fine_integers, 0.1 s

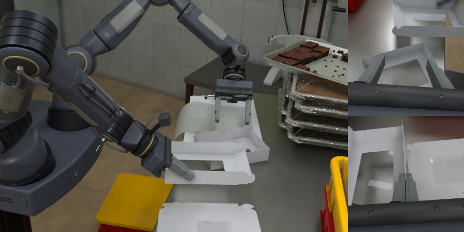R 492 -102 85, 76 21 -61, 26 -96 0, 0. L 558 173 110, 13 -81 -57, -99 -16 0, 75. Camera 665 -961 708, -21 86 -47, 97 26 3
49231,-10161,8517,-26977,-3596,-13184,0,55750,17340,10954,17909,-15244,9338,7500

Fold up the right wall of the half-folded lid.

50349,-10100,9644,-26120,-5513,-12751,0,55739,17358,10961,17920,-15246,9338,7500
